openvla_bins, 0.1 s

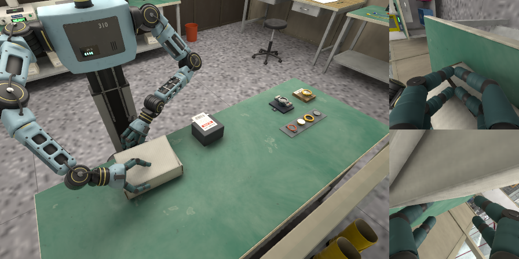R -184 170 764, 79 10 60, 0 -99 16, 60, tips 19 -38 131, 19 38 131, -19 38 131, -19 -38 131. L -285 79 876, -50 86 -7, 46 33 82, 0, tips 18 6 130, 19 -7 130, -19 -7 130, -19 9 131. Base. Camera 752, -1 -71 -70

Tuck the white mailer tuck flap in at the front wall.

128 128 128 128 128 129 100 128 128 128 128 128 128 128 128 128 128 128 128 128 128 124 133 113 126 0 128 128 128 128 128 128 128 128 128 128 128 128 128 128 128
